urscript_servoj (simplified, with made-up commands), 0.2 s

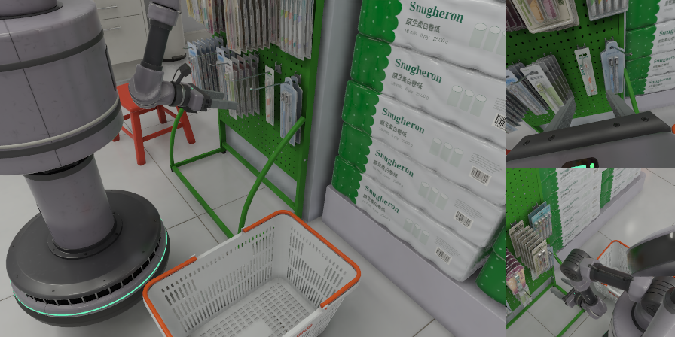R joints -10 101 105 47 -115 42, 497 45 525, 93 2 -36, 2 -100 0, 69. Torso joints 20. Camera -5 -866 1023, 44 67 -59, 83 -55 0
servoj([-0.1776, 1.7574, 1.8280, 0.8136, -2.0069, 0.7362])
rq_move(95)
set_torso([0.020])

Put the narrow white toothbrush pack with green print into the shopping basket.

servoj([-0.1645, 1.7820, 1.6863, 0.7418, -1.8801, 0.6535])
